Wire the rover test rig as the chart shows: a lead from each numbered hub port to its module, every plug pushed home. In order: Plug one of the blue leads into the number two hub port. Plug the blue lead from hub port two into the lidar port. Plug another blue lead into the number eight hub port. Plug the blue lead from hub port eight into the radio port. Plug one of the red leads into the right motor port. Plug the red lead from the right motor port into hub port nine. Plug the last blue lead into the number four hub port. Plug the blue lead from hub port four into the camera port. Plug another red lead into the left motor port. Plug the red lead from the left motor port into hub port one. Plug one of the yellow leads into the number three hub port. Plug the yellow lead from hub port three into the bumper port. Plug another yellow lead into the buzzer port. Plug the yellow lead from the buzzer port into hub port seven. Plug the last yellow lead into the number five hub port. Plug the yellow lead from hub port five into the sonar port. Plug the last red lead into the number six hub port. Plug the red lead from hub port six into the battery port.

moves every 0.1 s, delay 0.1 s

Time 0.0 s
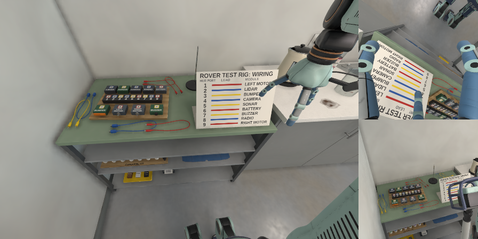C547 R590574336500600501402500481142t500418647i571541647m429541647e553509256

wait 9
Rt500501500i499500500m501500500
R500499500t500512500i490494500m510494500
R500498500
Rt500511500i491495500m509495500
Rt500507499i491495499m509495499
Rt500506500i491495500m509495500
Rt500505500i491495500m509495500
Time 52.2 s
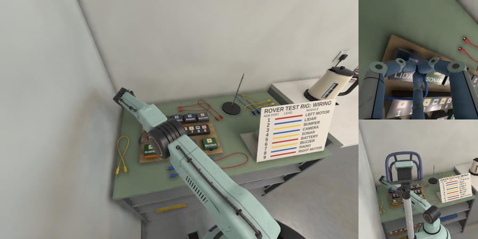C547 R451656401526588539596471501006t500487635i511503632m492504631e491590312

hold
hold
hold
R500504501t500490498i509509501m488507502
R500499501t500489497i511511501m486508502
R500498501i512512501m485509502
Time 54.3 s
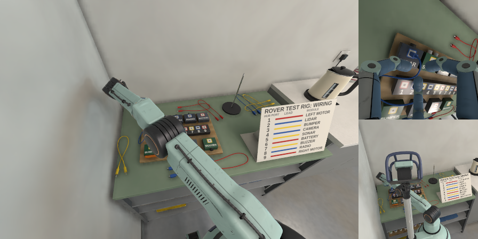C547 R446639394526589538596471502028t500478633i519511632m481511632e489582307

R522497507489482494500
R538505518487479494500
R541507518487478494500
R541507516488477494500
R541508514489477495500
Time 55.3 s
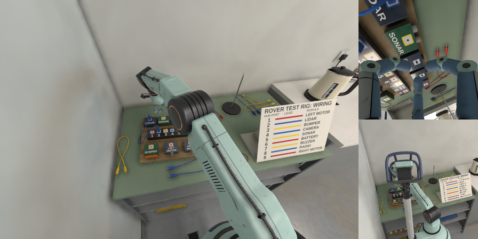C547 R480641404521595523556469577029t500478633i519511632m480511633e510563316

R544510507493477497500
R527505504496486498500
R509502501
hold
R499500500500500500500
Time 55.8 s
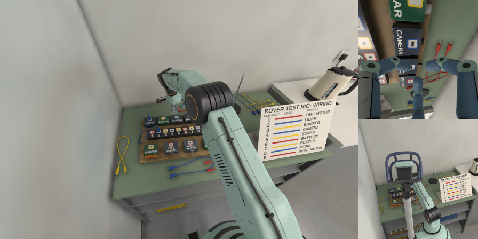C547 R497645407518596521527475593029t500478633i519511632m480511633e519558318

hold
hold
B500498500
B500494500
B500490500
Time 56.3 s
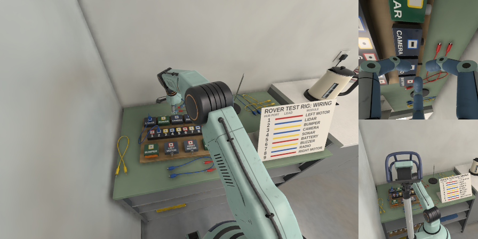C547 R497645407518596521527475593029t500478633i519511632m480511633e520559318

B500485500
B500481500
B500478500
B500475500
B500472500
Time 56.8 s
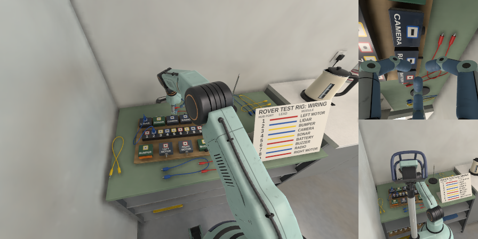C547 R497645407518596521527475593029t500478633i519511632m480511633e521559318

B499470500
B499467500
B500465500
B500464500
B500463501
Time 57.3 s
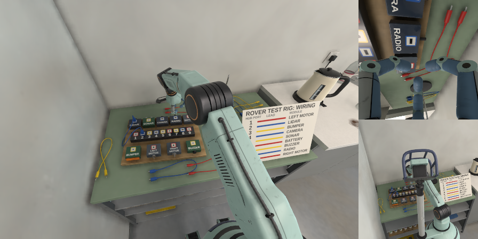C547 R497644407518596521527475593029t500478633i519511632m480511633e519559318

B500463501
B500463500
B499463500
B499465500
B500466500
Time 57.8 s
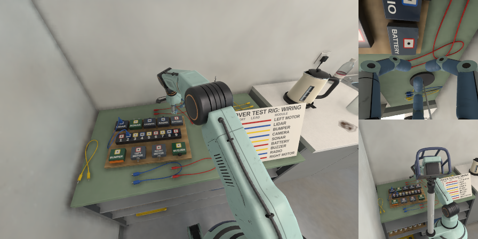C547 R497645407518596521527475593029t500478633i519511632m480511633e521559318

B500468500
B500471500
B500473500
B500476500
B500480500
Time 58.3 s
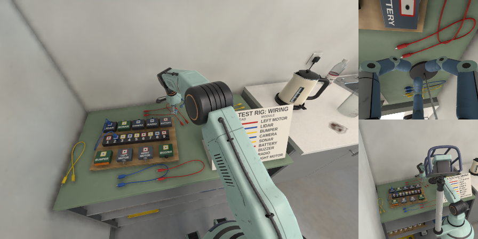C547 R497645407518596521527475593029t500478633i519511632m480511633e519559318

B500484500
B500487500
B500491500
B500495500
hold
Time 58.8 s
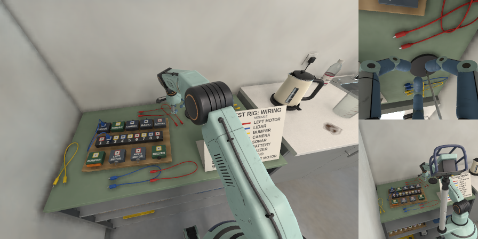C547 R497645407518596521527475593029t500478633i519511632m480511633e519559318

hold
hold
hold
hold
R522505503497488499500
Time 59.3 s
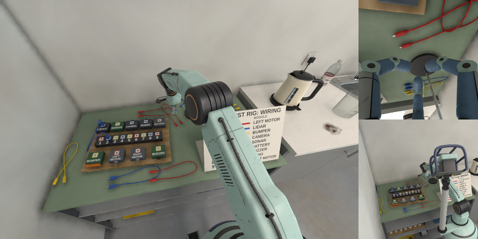C547 R497645407518596521527475593029t500478633i519511632m480511633e519559318

R545510505495476499500
R554512505494473499500
R553512504495473498500
R551512504496474498500
R551512503496474498500
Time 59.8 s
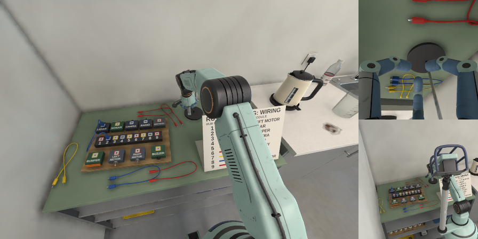C547 R518650410513597520489482598029t500478633i519511632m480511633e531554320

R551512502497474498500
R550512502498475499500
R549512501498475498500
R547512500498475498500
R548512500499475498500
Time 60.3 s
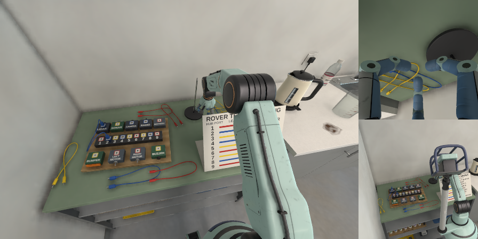C547 R546656411506598519444487582029t500478633i519511632m480511633e546554322

R545511499500477498500
R527506499500486498500
R508502500500495499500
R499500500
R499500500
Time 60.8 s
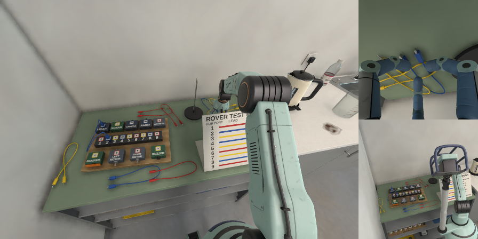C547 R564660411503598520421490560029t500478633i519511632m480511633e556556323

R500501501
R500509504
R500518506
R501523508
R501521508
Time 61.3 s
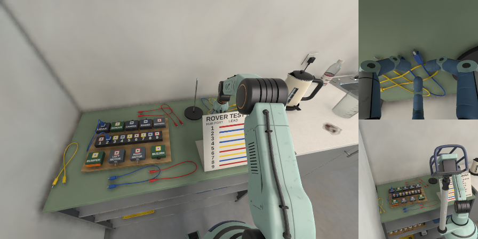C547 R564666413503598520421490560029t500478633i519511632m480511633e556561326

R501518506
R500514504
R500510502
R500507501
R500504500
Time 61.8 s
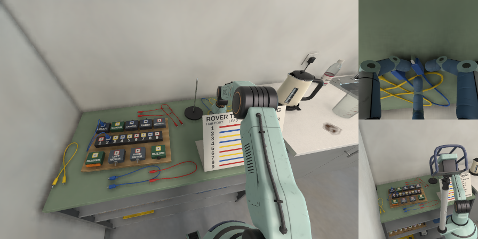C547 R564674416503598520421490560029t500478633i519511632m480511633e556568329

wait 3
R500502500
Rt500499500
R500502500
hold
hold
R500503499t500504500i496498500m504498500
hold
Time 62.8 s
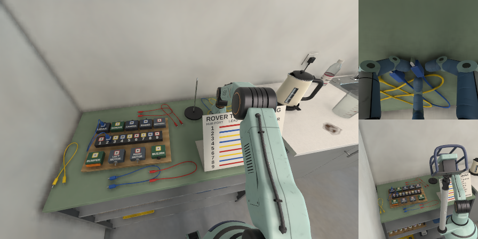C547 R564675416503598520421490560029t500478632i519511632m480511633e556568329

Rt500504501i497498501m504498500
Rt500503501i497498501m504498500
Rt500503501i497498501m504498500
R500502501t500503501i497498501m504498500
Rt500499500i500499500m501499499
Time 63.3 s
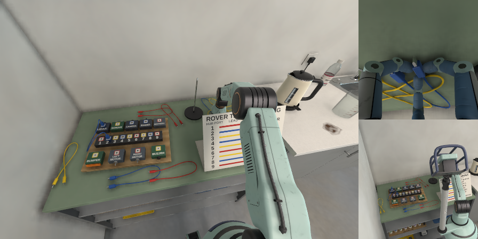C547 R564675415503598520421490560018t500483632i514509632m485509633e556568329

Rt500501499i497498498m504498497
Rt500503496i493496495m507496494
Rt500505497i491496495m509496494
R500498500t500505497
R501493500m507498496
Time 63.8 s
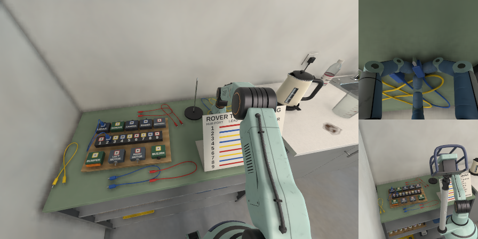C547 R564675416503598520421490560015t500484631i514508631m487506631e556568329

R500489500i491496494
R500487500t500503498m505499498
R500487500i490495493
R498489497499501499500m505500498
R486491483495508496500
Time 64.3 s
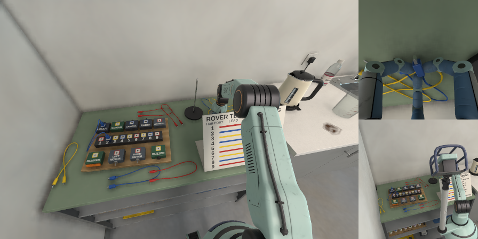C547 R564669415503598520421490560014t500485631i515508632m488505631e556564327

R473492469490516493500
R465493460489519490500
R461494459490518490500
R456495465495515492500
R451497470499512494500
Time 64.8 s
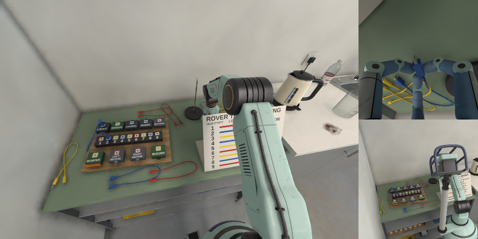C547 R548665397520598502441510580014t500485631i515508632m488506631e541555322

R451499469501509496500
R454501465503506499500m506501498
R458502461506504502500
R460503456508504505500
R466505454510503508500
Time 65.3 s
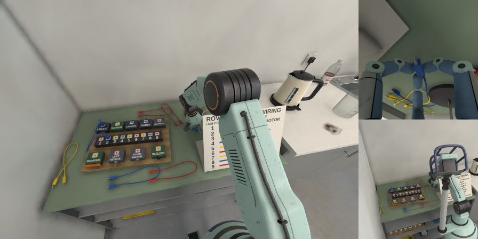C547 R522665377523597506453505588014t500485631i515508632m488506631e528543311

R470507455510502511500
R483513472506501508500
R495519491
R499519500
R500513501
